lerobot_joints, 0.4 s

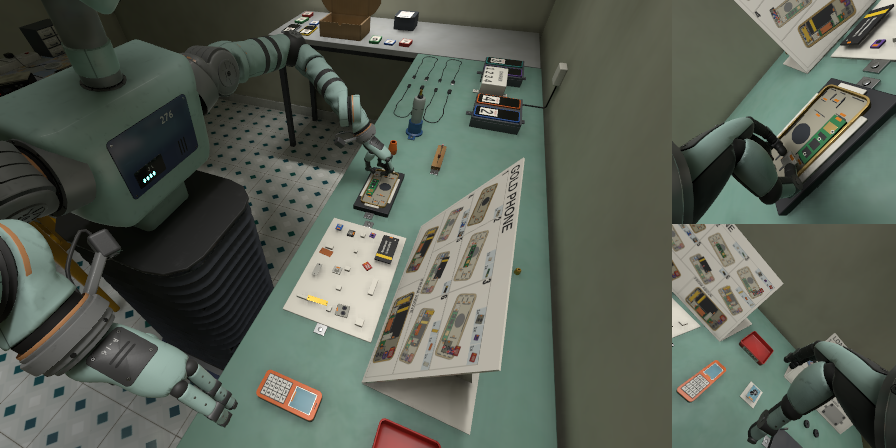R joints 144 108 -124 130 -119 73 -149, 437 -324 268, 0 0 -100, 100 0 0, 81, tips 13 -10 103, 18 89 104, 3 90 105. L joints 14 84 -25 119 60 -55 65, 448 379 26, 0 0 -100, -100 1 0, 7, tips 15 -24 91, 15 -51 92, 6 -37 53. Torso joints 218. Base. Camera 627 -355 629, -27 62 -74, 93 38 -2
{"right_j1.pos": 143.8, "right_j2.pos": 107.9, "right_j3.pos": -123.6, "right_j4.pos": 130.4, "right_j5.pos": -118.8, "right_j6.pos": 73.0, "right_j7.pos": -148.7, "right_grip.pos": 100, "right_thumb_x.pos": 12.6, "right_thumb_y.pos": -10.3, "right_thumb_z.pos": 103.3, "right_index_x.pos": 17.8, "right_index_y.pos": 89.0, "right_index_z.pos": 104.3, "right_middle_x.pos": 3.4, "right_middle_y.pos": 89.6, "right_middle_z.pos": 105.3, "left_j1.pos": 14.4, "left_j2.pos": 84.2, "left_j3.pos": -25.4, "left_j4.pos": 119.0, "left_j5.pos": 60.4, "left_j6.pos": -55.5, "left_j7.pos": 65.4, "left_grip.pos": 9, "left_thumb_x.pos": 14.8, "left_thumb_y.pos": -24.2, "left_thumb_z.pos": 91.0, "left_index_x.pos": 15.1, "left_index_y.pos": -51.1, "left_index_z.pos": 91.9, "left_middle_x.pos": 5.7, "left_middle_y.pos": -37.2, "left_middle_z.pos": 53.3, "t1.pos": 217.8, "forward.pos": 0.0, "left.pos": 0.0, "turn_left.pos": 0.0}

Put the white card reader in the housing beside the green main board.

{"right_j1.pos": 143.8, "right_j2.pos": 107.9, "right_j3.pos": -123.6, "right_j4.pos": 130.4, "right_j5.pos": -118.8, "right_j6.pos": 73.0, "right_j7.pos": -148.7, "right_grip.pos": 100, "right_thumb_x.pos": 12.6, "right_thumb_y.pos": -10.3, "right_thumb_z.pos": 103.3, "right_index_x.pos": 17.8, "right_index_y.pos": 89.0, "right_index_z.pos": 104.3, "right_middle_x.pos": 3.4, "right_middle_y.pos": 89.6, "right_middle_z.pos": 105.3, "left_j1.pos": 14.2, "left_j2.pos": 82.8, "left_j3.pos": -25.9, "left_j4.pos": 118.2, "left_j5.pos": 59.0, "left_j6.pos": -55.6, "left_j7.pos": 65.8, "left_grip.pos": 0, "left_thumb_x.pos": 15.1, "left_thumb_y.pos": -30.8, "left_thumb_z.pos": 88.2, "left_index_x.pos": 16.2, "left_index_y.pos": -45.0, "left_index_z.pos": 89.2, "left_middle_x.pos": 5.7, "left_middle_y.pos": -36.8, "left_middle_z.pos": 53.6, "t1.pos": 217.8, "forward.pos": 0.0, "left.pos": 0.1, "turn_left.pos": 0.0}
